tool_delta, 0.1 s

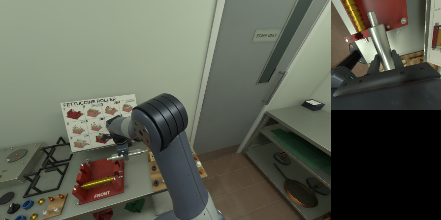R -211 585 382, 1 100 0, -26 0 97, 35. Base. Camera 749, 0 59 81, 100 0 0

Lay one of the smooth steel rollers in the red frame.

R564498495500501500491 B500500500
